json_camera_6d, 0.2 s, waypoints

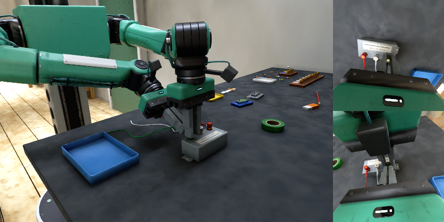R 41 41 576, 60 69 -42, -74 27 -62, 3. L 62 47 552, 6 94 33, -76 26 -60, 13. Camera 301, -4 -94 -35
{"right": {"position": [0.041, 0.041, 0.576], "rotation": [0.309, -0.677, -0.668, -0.741, 0.269, -0.616], "gripper": 0.003}, "left": {"position": [0.062, 0.047, 0.552], "rotation": [0.648, 0.213, -0.732, -0.759, 0.258, -0.597], "gripper": 0.013}}

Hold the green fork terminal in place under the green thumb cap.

{"right": {"position": [0.041, 0.041, 0.575], "rotation": [0.309, -0.677, -0.668, -0.741, 0.269, -0.616], "gripper": 0.000}, "left": {"position": [0.060, 0.048, 0.550], "rotation": [0.295, 0.292, -0.910, -0.954, 0.144, -0.264], "gripper": 0.007}}
